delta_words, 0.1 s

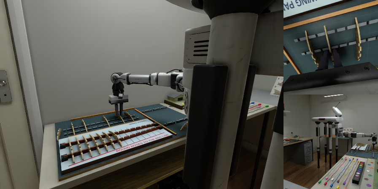R -142 340 894, 0 100 0, -86 0 -50, 16. Base. Camera 388, 0 24 97, 100 0 0

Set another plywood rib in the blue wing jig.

R down 10
